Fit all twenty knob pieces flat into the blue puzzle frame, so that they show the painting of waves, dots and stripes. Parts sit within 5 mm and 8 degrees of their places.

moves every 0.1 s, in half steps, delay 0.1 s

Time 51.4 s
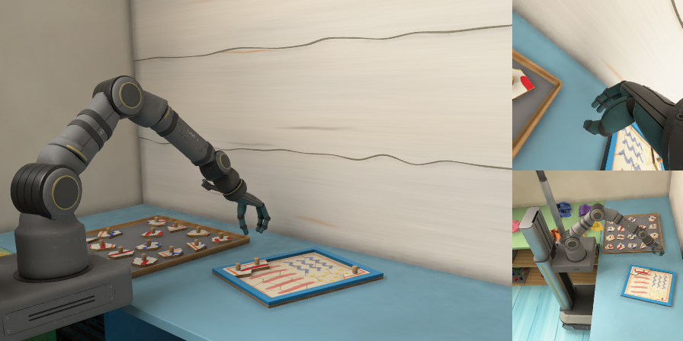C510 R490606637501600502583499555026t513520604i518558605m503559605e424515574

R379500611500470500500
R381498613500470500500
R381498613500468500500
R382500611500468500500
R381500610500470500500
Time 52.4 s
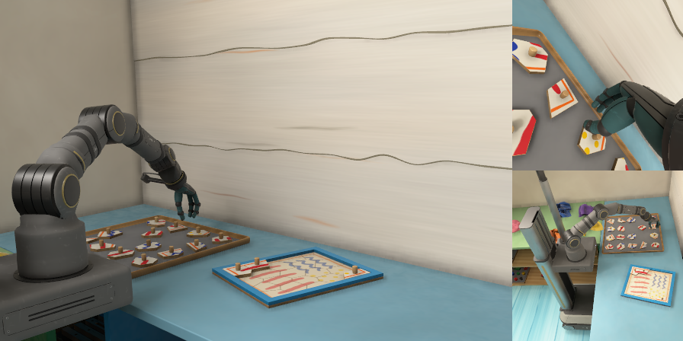C510 R443607683501600500554499584026t513520604i518558605m503559605e412532588

R462512536503490500500
R480508520
R491504508500498500500
hold
R500500500
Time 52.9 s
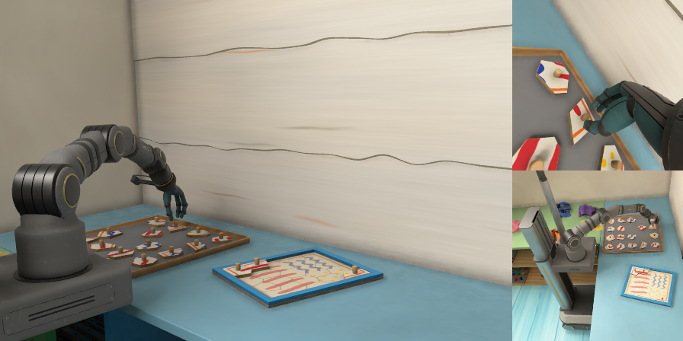C510 R434609691500600501547499588026t513520604i518558605m503559605e410542592

hold
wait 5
R503498497
hold
hold
hold
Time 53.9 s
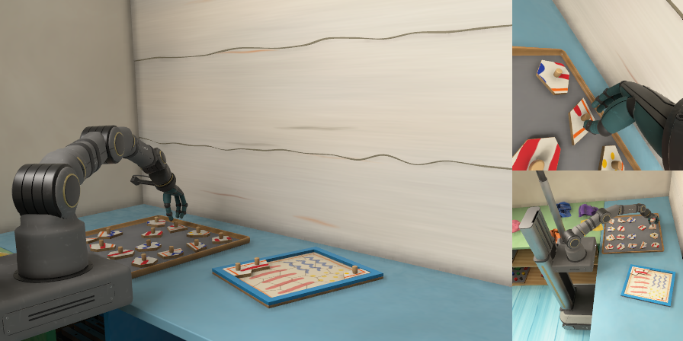C510 R434609691501600501547499588026t513520604i518558605m503559605e410542592

R502508499
R499518498
R500524500
R500524500
R502516499
hold
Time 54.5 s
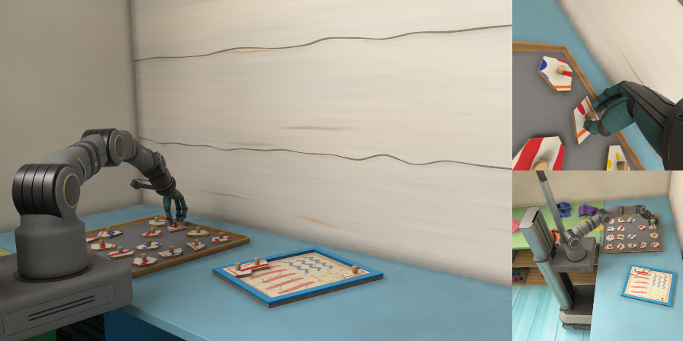C510 R434613691501600501547499588026t513520604i518558605m503559605e410544592

hold
hold
Rt501505500i500494500m500494500
Rt501510501m500493501
Ri500493501m500492501
Ri500493500m500493500
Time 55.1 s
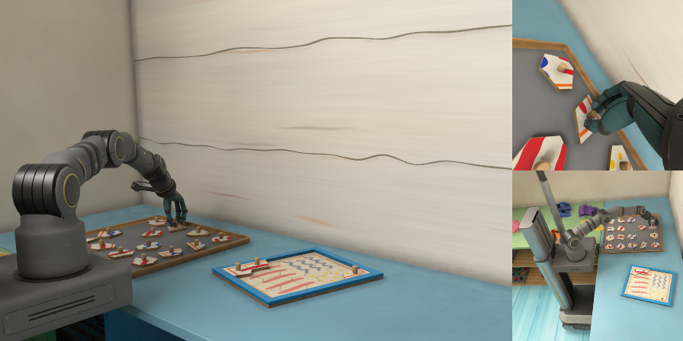C510 R434614691501600501547499588015t513526605i518554605m503554606e410544592

hold
Rm500497499
Rt500502499i500497499
Rt500504498i500496499
Rt500505497i499495499
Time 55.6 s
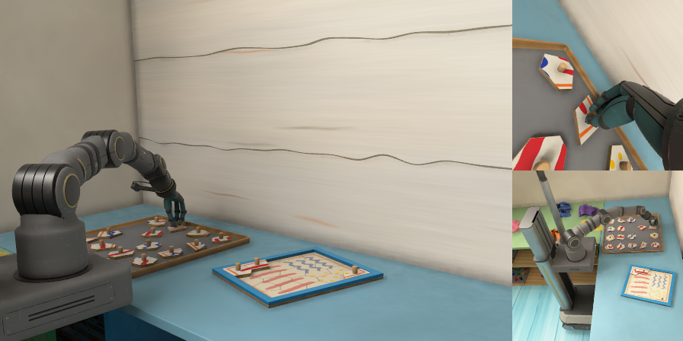C510 R434614691501600501547499588007t514529605i518549605m503549606e410544592

Rt500506497m501498499
Rt500507498
Rt499508498
hold
hold
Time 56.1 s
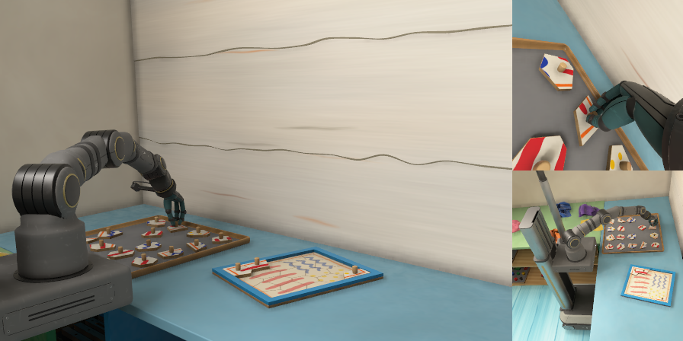C510 R434614691501600501547499588005t513530604i517548606m504549605e410544592

hold
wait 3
R502490499
R502480499
R502464499
R502454499
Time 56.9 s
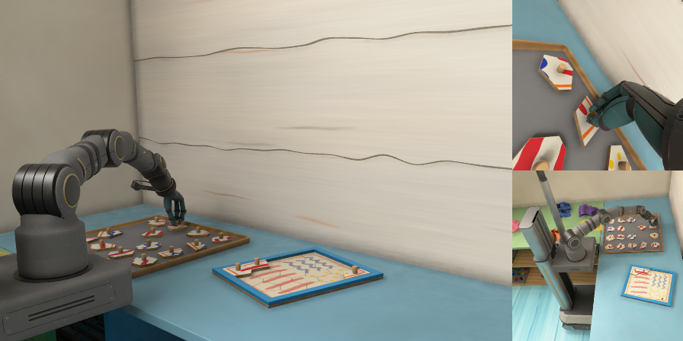C510 R434612691501600501547499588005t512531604i517548606m504549606e410543592

R502456499
R502462499
R500476497
hold
hold
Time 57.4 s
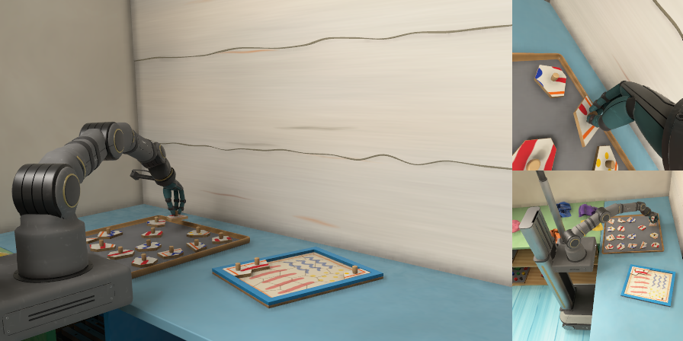C510 R434604691501600501547499588005t512531604i517548606m504549606e410539591

hold
R505500493501502502500
R513500481501506502500
R529498451502518499500
R545498418502530499500e488412465
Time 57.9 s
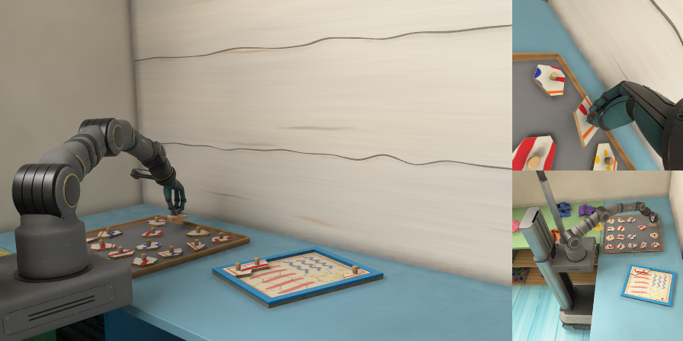C510 R436604688500600502550498586005t512531604i517548606m504549606e410535590

R563498386502542499500e476402457
R574498366502548499500
R580498355500552500500
R582498351500556500500
R583498350499556498500
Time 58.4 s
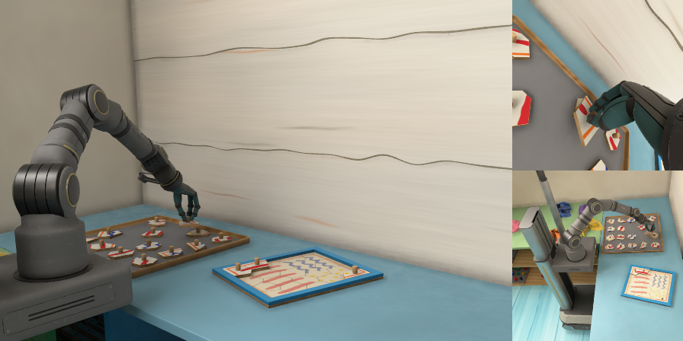C510 R450604661502600503576497565005t512531604i517548606m504549606e403516581

R582498351500556497500
R583498352500556497500
R583498352500556497500
R583498352499556498500
R583500352497556497500
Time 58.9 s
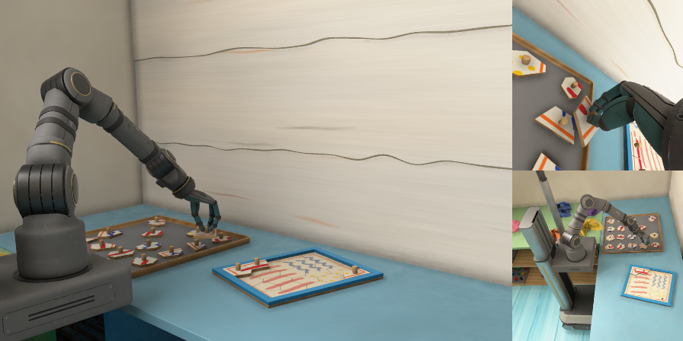C510 R467604630504600502595496529005t512531604i517548606m504549606e397510575

R583500352497556497500
R583500352497556497500
R583498352499556498500
R582498354500556497500
R582498354499556496500
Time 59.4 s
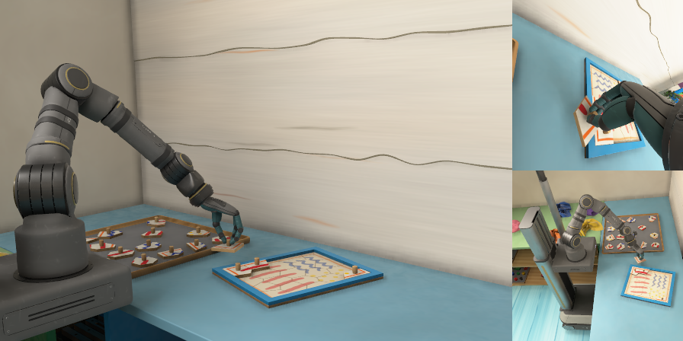C510 R483604598506600500599494489005t512531604i517548606m504549606e400508574

R582500354497556497500
R582500354497554497500
R582500357499554498500
R575500365499550498500
R569504376499546498500
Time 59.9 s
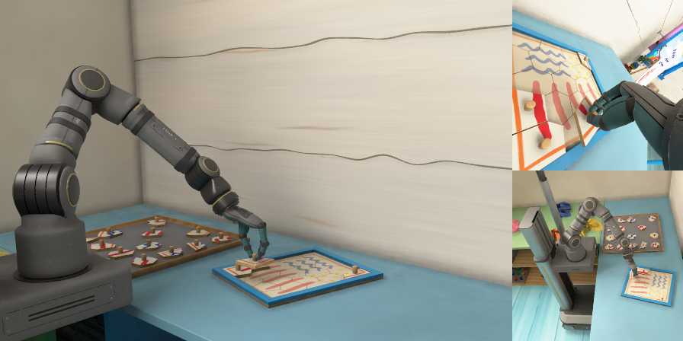C510 R500604567506600497587493451005t512531604i517548606m504549606e411511574

R556508400499538498500e563518496
R542512423499528498500e553518496
R527510452499518498500
R516508473499510498500
hold
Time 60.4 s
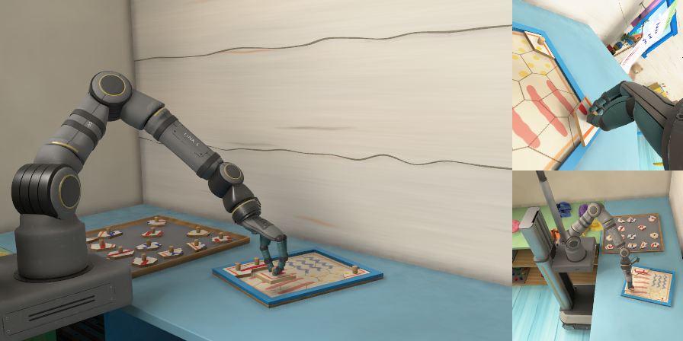C510 R508606551506600494575492434005t512531604i517548606m504549606e422514574

hold
hold
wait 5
R501510502
R500520503502500499500
R498526501
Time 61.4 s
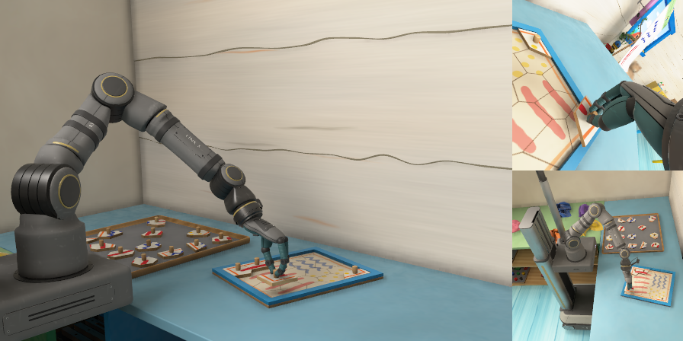C510 R508607551507600494575491434005t512531604i517548606m504549606e422515575

R500526500
R502522499
R502518499
R500512497
R499508496
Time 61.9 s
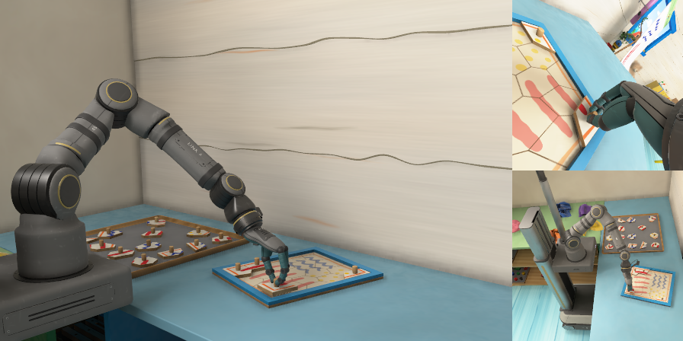C510 R508612551507600495575491434005t512531604i517548606m504549606e423518576

hold
R500504497
R502506499
R500508500
hold
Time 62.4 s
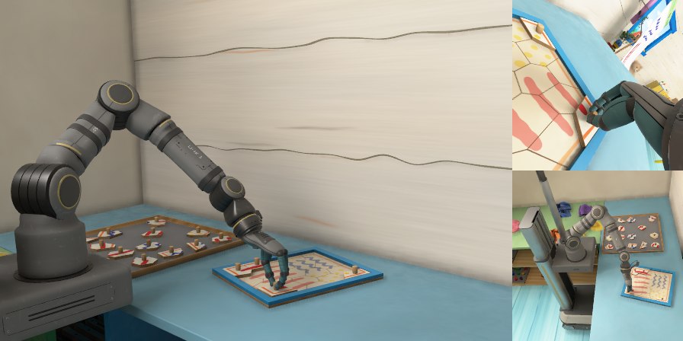C510 R508613551507600495575491434005t512531604i517548606m504549606e424519577

R500502500
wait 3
Rt498487499i500507500m500507499
Rt499488499i499507500m501507499
Rt499487500i498507500m501507499
Rt499491500i499507500m500508500
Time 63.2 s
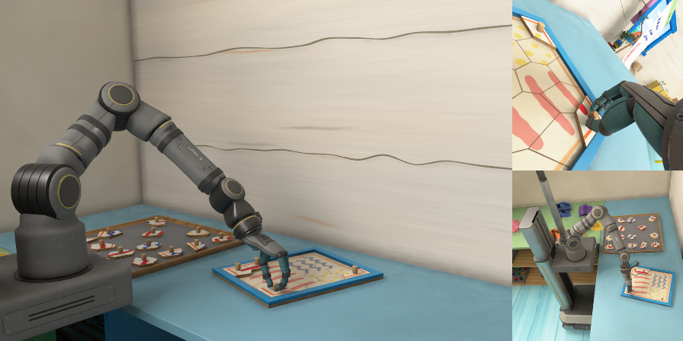C510 R508614551507600495575491434019t511522603i517553606m504555605e424519577

Rt499497501i501507500m499505501
Rt499500501i502505500m499503501
Rt500502501
Rt500502500i501500500
hold
hold
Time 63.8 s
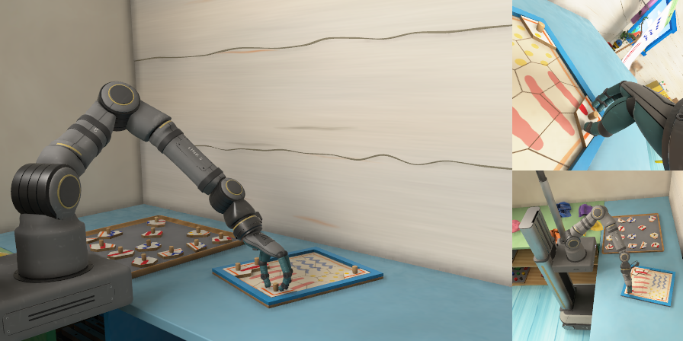C510 R508614551507600495575491434029t510519604i518560606m504560606e424519577

R500484500t502501500i500499500m500498500
R500470500
R500458503501498502500
R497458508501494502500
R484466533503484503500t501500500
R468480563504468505500
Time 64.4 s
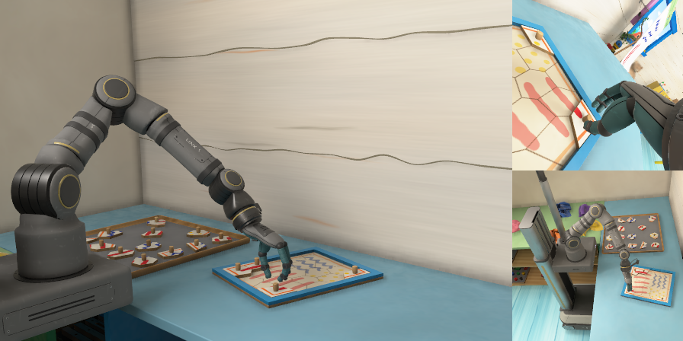C510 R508607552507600496576492435027t512520604i518559606m504559605e421514574

R447490600504450507500
R432494626504436510500
R423496642503426513500
R417496648505422514500
R414494645503420516500
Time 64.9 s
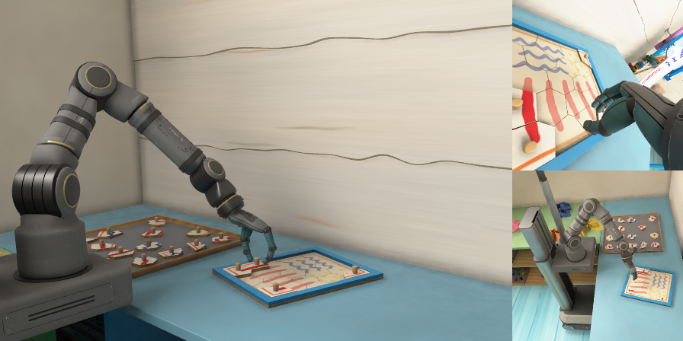C510 R497605572502600499594498466026t513520604i518559606m504559605e412507571

R410494643502422517500
R407494637499422517500
R405494631499420517500
R400492625496420517500
R395492616495420515500
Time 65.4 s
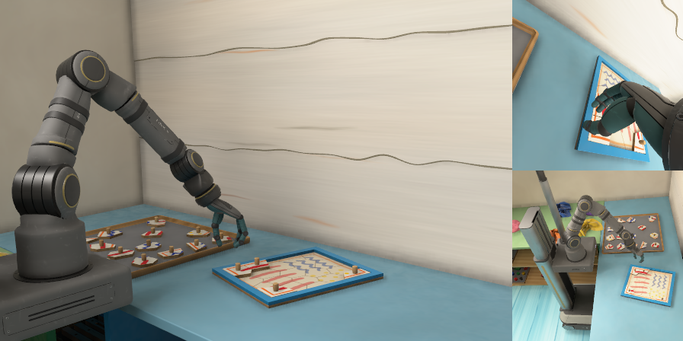C510 R476605605490599497595511529026t513520604i518559606m504559605e412501562

R388494609495422512500
R383494603495422510500
R376496593495422507500
R371498584497420505500
R365500571498420504500
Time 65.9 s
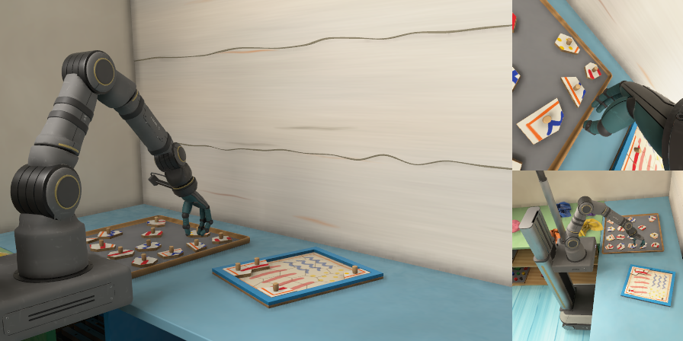C510 R454604626488598486567519571026t513520604i518559606m504559605e415501561

R360500562500420503500
R353502554504422502500
R350502547508422501500
R343504537511422501500
R341504528513422502500
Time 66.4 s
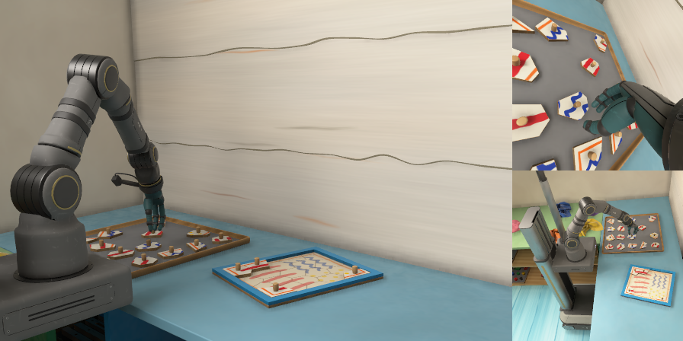C510 R421604641498598482511518598026t513520604i518559606m504559605e416503564

R337504521514422504500
R335506515515422505500
R331504510515420508500
R331504505514422509500
R340506502511426509500
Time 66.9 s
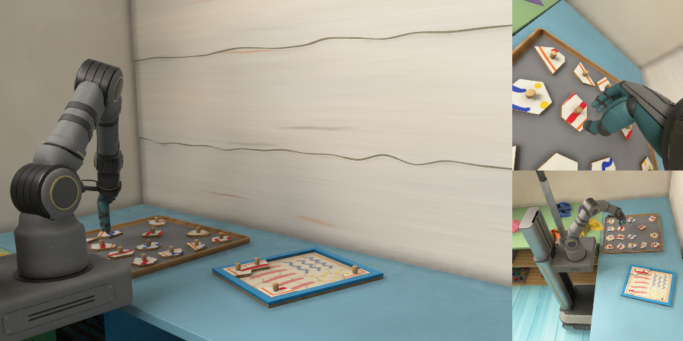C510 R390605646504600492460509591026t513520604i518559606m504559605e418507568

R354510500509434508500
R381514498507446508500
R409518497505460506500
R442514498503474503500
R467510499501486502500
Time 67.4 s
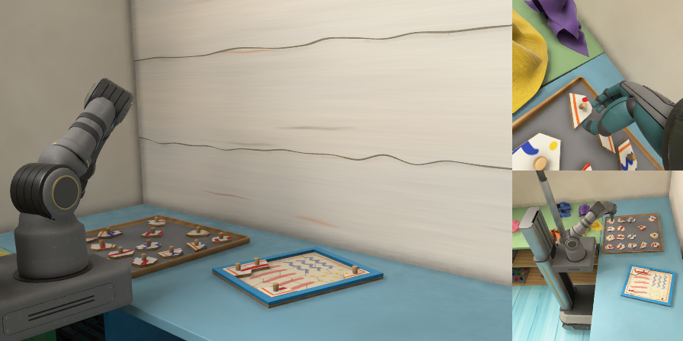C510 R359608647501600500422501562026t513520604i518559606m504559605e419519579

hold
hold
hold
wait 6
R503498497
hold
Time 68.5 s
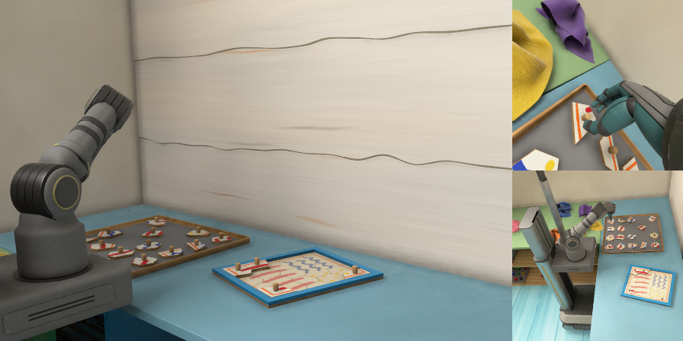C510 R356609647500600500419500559026t513520604i518559606m504559605e419521580

hold
hold
R502508499
R500518500
R500524500
R502524499
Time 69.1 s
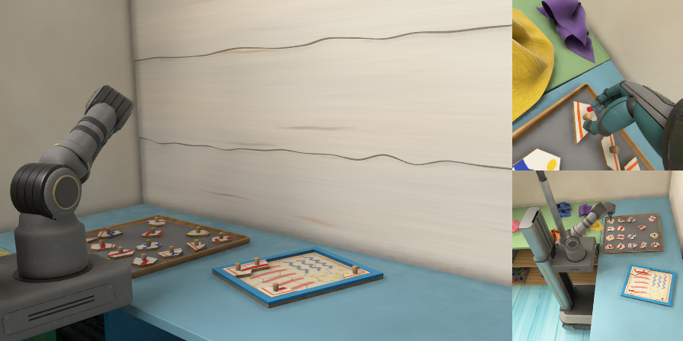C510 R356611647500600500419500559026t513520604i518559606m504559605e418522581

hold
R502508499
hold
hold
R502498499
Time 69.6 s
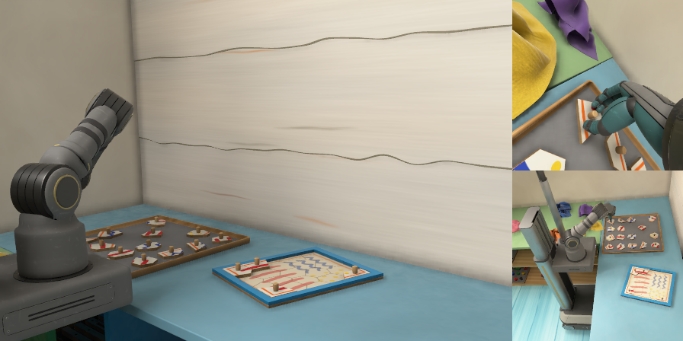C510 R356614647500600500419500559026t513520604i518559606m504559605e418523582

hold
Rt501511500i500493500m499492500
hold
Ri500493500m500492500
Ri500493499m500495499
hold
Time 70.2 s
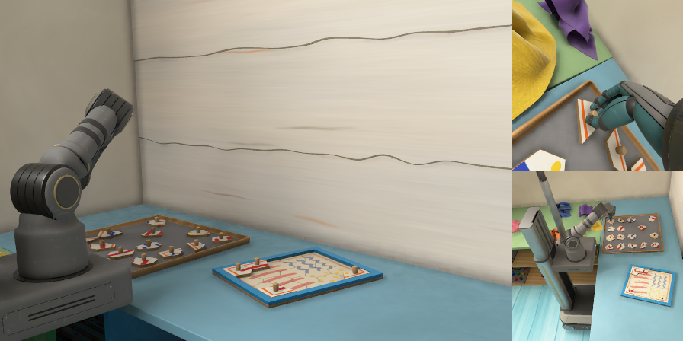C510 R356614647500600500419500559009t514530604i518552606m503551606e418523582

Ri500497500m500497500
Rt499502500m501496499
Rt499503500i499498500m501495499
Rt499505500i499497500m501495499
Rm501495498
Rt499506498i500497499m500495498
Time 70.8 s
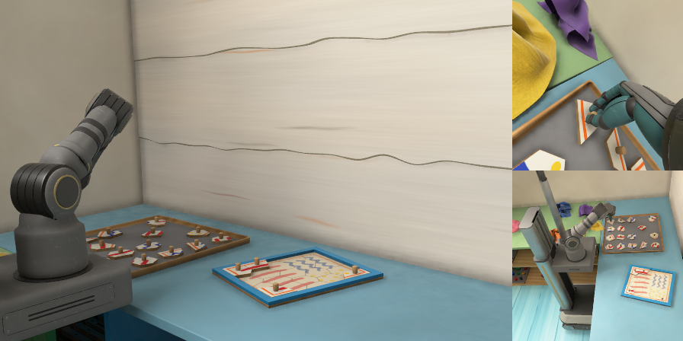C510 R356614647500600500419500559005t513530605i517548606m504548606e418523582

Rt499507497m500495497
Rt498505497i501500499m499496496
hold
hold
Rt498502500i499500500m500500501
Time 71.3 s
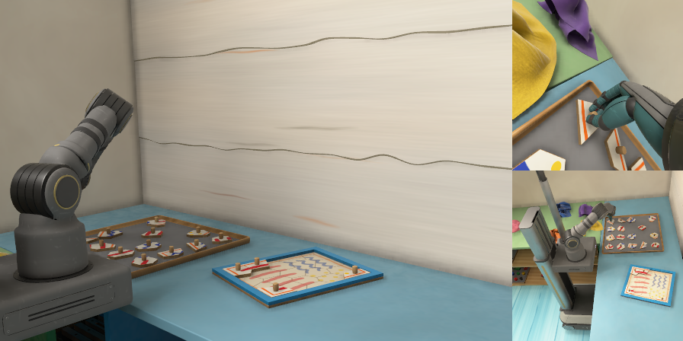C510 R356614647500600500419500559005t513530604i518548605m503548604e418523582

Rm501500502
Rt498503501m502499502
R502496499t499504500
R502490499t499505499i500499500m502496499
R502480499t500506498m500495498
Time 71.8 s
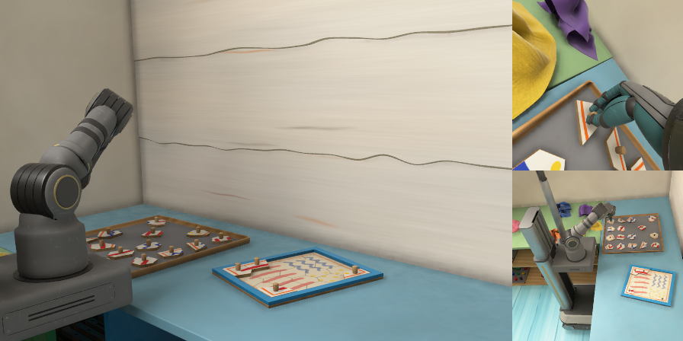C510 R356613647500600500419500559006t512530606i517548605m505550607e418522582

R502464499e512490489
R503454500e512486487
R503456500e509486486
R502464499e504486489
R502476499e502492493
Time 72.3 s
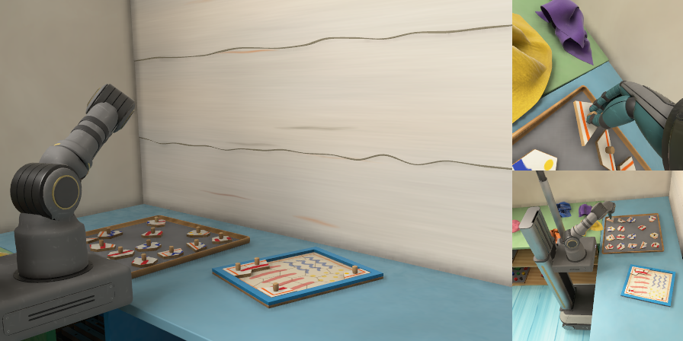C510 R356606647500600500419500559006t512531605i517548606m504549607e420520579

Re500496497
hold
hold
hold
R511498498
R526498496501504502500
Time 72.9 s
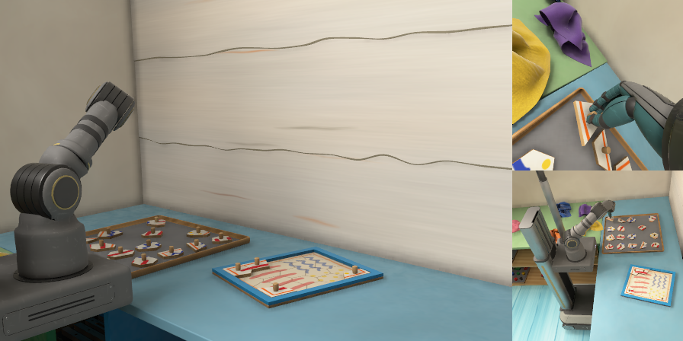C510 R356604647500600500419500559006t512531605i517548606m504549607e420519579

R561498494501512502500
R600498489501522502500
R636498485501530502500
R659500478501534502500
R668500473501536502500
